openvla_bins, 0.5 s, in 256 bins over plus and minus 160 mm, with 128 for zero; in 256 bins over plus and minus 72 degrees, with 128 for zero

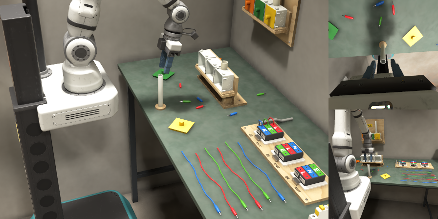R 1 -162 1809, -22 86 46, 34 51 -79, 43. Base. Camera 1015, 0 -84 -54

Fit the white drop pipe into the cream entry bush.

121 153 142 128 128 128 82 128 128 128
